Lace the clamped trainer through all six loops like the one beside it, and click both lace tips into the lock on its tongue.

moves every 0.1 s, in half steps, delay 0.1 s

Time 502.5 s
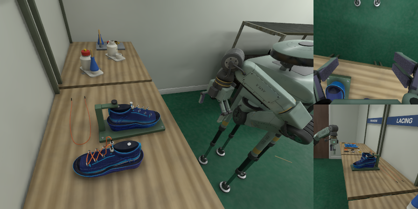C539 R573606379500600500548500412120e645588344

hold
R500496500
R500488500e500488500
R500476500e500476500
R500466500e500466500
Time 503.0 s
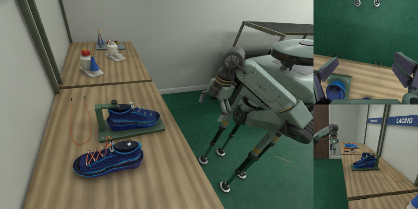C539 R573604379500600500548500412120e645587345

R500456500e498460502
R500452500e498456502
R500454500e500456502
R500456500e500458500
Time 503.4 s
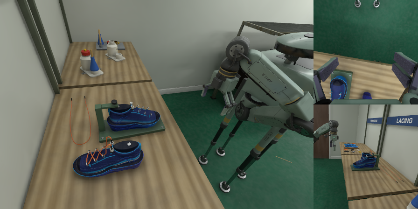C539 R573594379500600500548500412120e644579345

R500460500e500460500
R500460500e500460500
R500462500e500460500
R500462500e500462498
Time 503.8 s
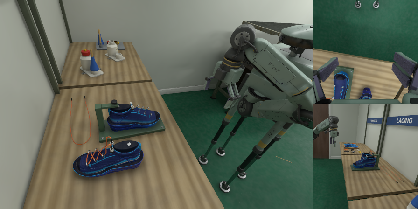C539 R573585379500600500548500412120e644570345

R500462500e500462498
R500460500e500460500
R500458500e500458500
R500458500e500458500
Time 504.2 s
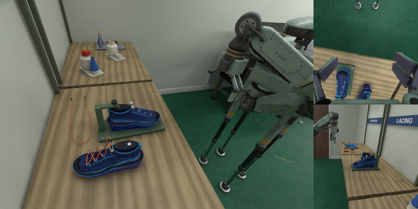C539 R573576379500600500548500412120e644561345

R500460500e500458500
R500462500e502460500
R500460500e500460500
R500460500e500460500
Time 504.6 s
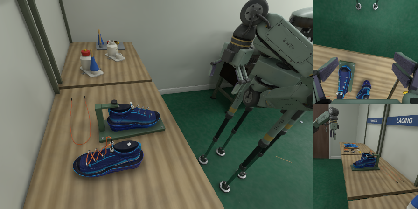C539 R573568379500600500548500412120e644552345

R500466500e502462498
R500476500e504468496
R500488500e502482496
hold
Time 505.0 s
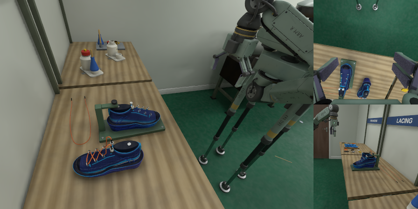C539 R573561379500600500548500412120e645544345

hold
hold
hold
R500498500
B503498500
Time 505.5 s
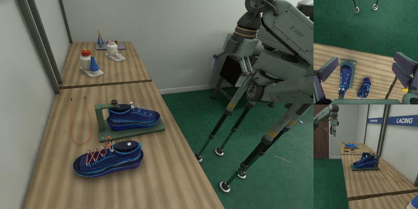C539 R573561379500600500548500412120e645543344

B510492500
B521485500
B531477500
B540470500
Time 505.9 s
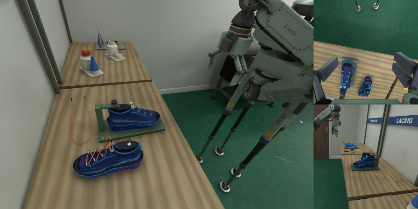C539 R567561380500600500548500412120e640543345

B547465500
B551463500
B552462501
B551462501
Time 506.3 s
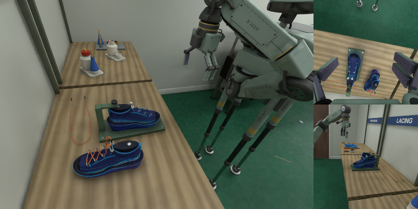C539 R541561383500600500548500412120e616543348

B548464500
B543468500
B536474500
B528480500
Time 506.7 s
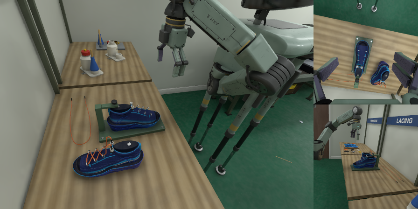C539 R516561386500600500548500412120e590543352

B518487500
hold
hold
hold
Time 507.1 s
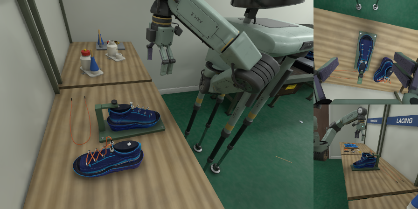C539 R508561387500600500548500412120e580543353

hold
hold
hold
hold
R483528514500458500460e492500501
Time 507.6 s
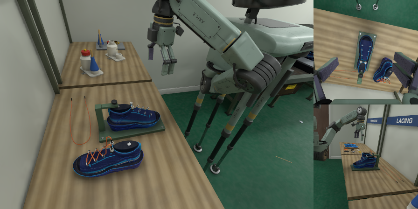C539 R509561387500600500548500412120e580543353

R465554528500414500460e480502500
R455564535500398500460e470504501
R453562533500400500460e466504502
R453560531500402500460e462508502
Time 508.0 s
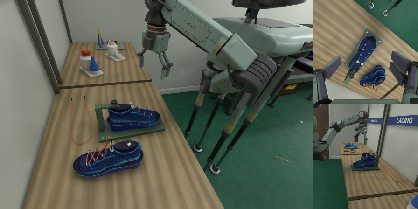C539 R503570392500600500584500447107e576544353

R451560531500400502460e443532492
R449558530500402502460e430552483
R447558530500402502460e428550489
R447556530500402502460e434540499
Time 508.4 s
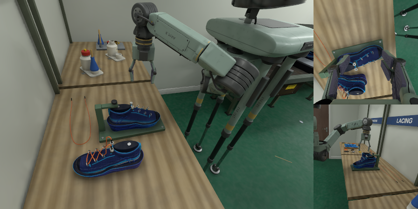C539 R492583398500600500599500516071e564549352

R445554530500404502461e445524510
R443552528502406502500e445522514
R441550528500406502500e448516518
R442546526500410500500e446522518
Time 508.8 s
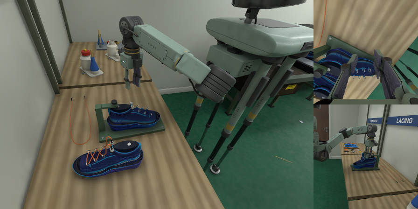C539 R480595405500600500564500577035e551556353

R440544526500410500500e446520522
R438546527500410502500e451510527
R436542525500412502500e449520528
R436540523500414502500e447524530
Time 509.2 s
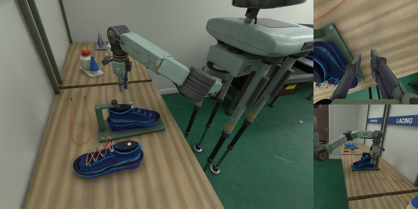C539 R467605410501600500502500600023e539559359

R432540523500414502500e449514535
R430538521498416502500e452506541
R428536522500418502500e453506547
R424536520500418502500e451510551
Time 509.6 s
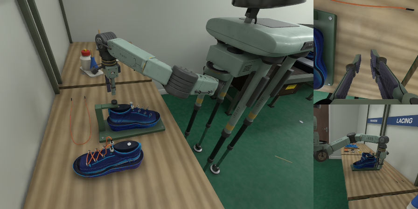C539 R453614415501600500442501582023e528563366

R421534518500420502500
R421532516500420502500
R417532515500420502500
R415530515498422502500
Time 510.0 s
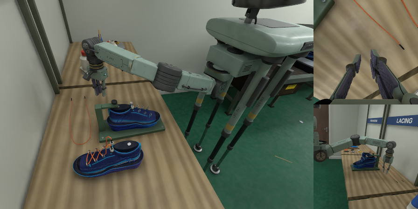C539 R436622420501600500406501534023e516567379

R415528515498424502500
R423524514500434502500
R435518509500446502500
R443514508498454502500
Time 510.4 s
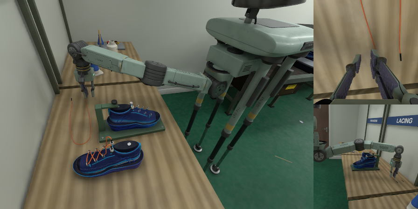C539 R419628423501600500402501481023e505574397

R466508506498472502500
R486502501
hold
R500498498
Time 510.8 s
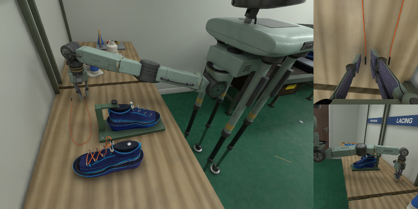C539 R411630424501600500409501459023e500579412

hold
hold
hold
hold
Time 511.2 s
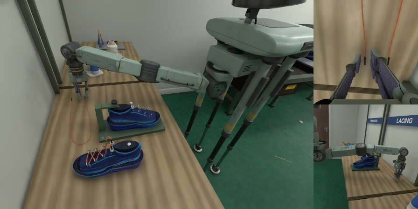C539 R411630424500600500409500460023e500579411

R500502500
R502506500
R504510500
R504512500
R502510500
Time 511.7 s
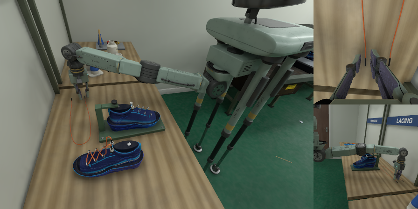C539 R412632424500600500409500460023e500579409

R500510500
R500510502
R500510500
R500510500
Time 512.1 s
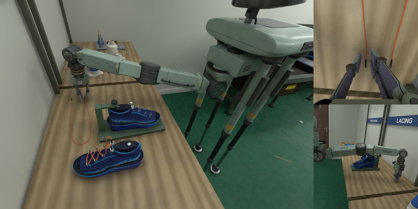C539 R412634424500600500408500460023e500580408

R500510500
R500508500
R500508500
R500508500
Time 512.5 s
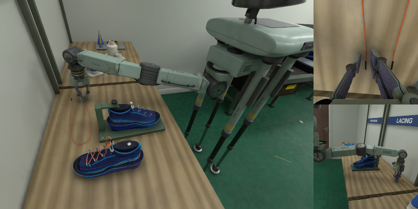C539 R412636424500600500409500460023e500580407

R500508500
R500500500
hold
hold
hold
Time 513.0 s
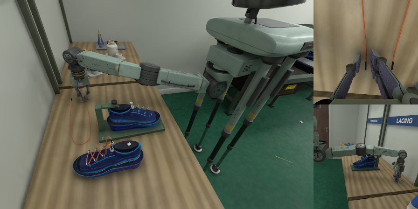C539 R412636424500600500408500460023e500581407

hold
hold
R502492500
R502486500
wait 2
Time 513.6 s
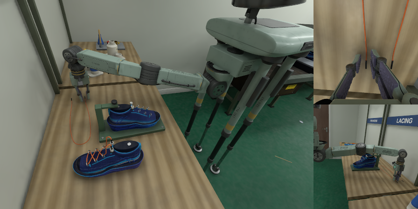C539 R412634424500600500409500460023e501580407

R500500500
hold
R500500500
R500508500
R500516500
R500516500
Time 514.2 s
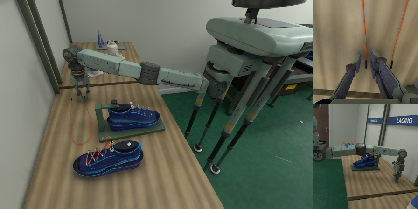C539 R412635424500600500408500460023e501580407

R500512500500500500487
R500512500
R498514500500500500478
R498514498
